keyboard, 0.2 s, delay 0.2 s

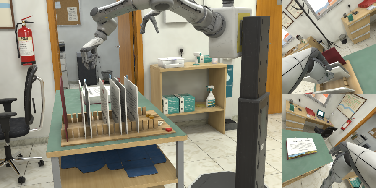R 54 49 2036, 0 100 0, -81 0 58, 104, tips 9 -10 133, 25 112 135, 7 113 135, -11 113 131. L -261 199 1507, 3 100 1, 87 -3 50, 1, tips 16 -38 134, 17 -63 136, 7 -47 80, -11 -43 71. Base. Camera 1333, -1 23 97, 100 3 0

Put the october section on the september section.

L> a1 f5 s43 e5
